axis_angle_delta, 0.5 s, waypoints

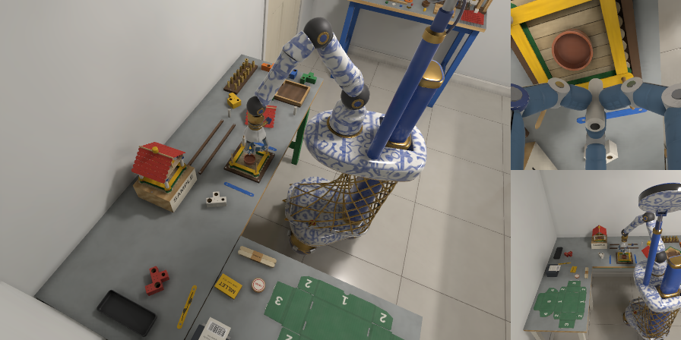R 437 185 122, 1 2 -100, -50 86 1, 9, tips 0 -13 132, 11 6 132, -10 6 132. Base. Camera 296 1075 1183, 9 -59 -80, -98 -18 3

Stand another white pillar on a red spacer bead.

position: -4.6 -6.0 1.7; rotation: -0.47 0.88 0.03 0.6; gripper: 0.0; thumb: 0.0 0.2 -0.1; index: -0.3 -0.2 -0.2; middle: 0.2 -0.3 -0.3
base: 0.0 0.0 0.0
